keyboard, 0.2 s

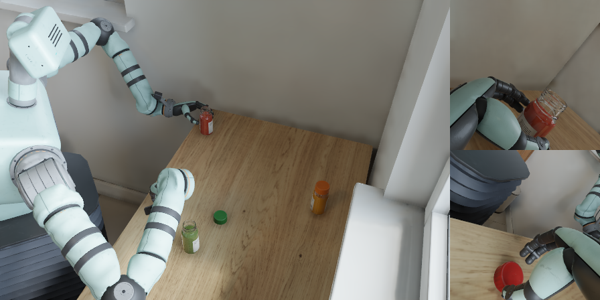R -178 964 820, 0 100 -1, -50 0 87, 44, tips 13 11 104, 18 69 106, 3 67 105. L -72 942 1194, 66 12 -74, -74 0 -67, 49, tips 13 -9 104, 18 -71 105, 3 -71 105. Camera 997, 0 67 74, 100 0 0

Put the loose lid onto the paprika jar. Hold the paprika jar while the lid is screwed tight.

R> f14 x8 thumb 0 2 0 index 0 -2 0 middle 0 -3 0 L> d20 f4 s22 x9 thumb 0 -3 0 index 0 3 0 middle 0 3 0
